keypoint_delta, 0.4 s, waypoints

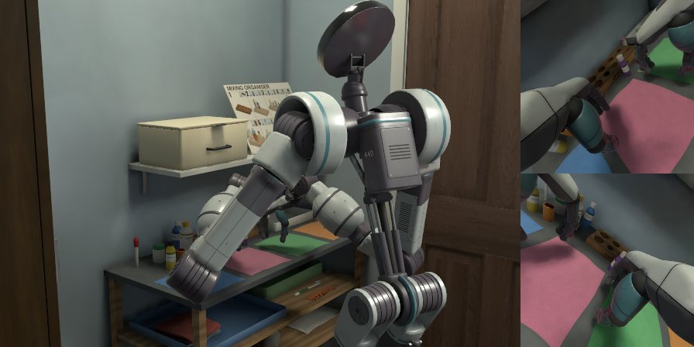R 51 653 2154, -1 100 2, -82 -1 57, 60, tips 22 18 153, 30 98 155, 6 99 154. L -95 636 2019, 0 100 0, 43 0 -90, 61, tips 22 -17 153, 30 -98 155, 6 -99 154. Base. Camera 718, 0 19 98, 100 0 0

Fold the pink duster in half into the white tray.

R469525465501501499495498506t500500500i500500500m500500500 L498539473509502509484500494t500500500i500500500m500501500 B500500500
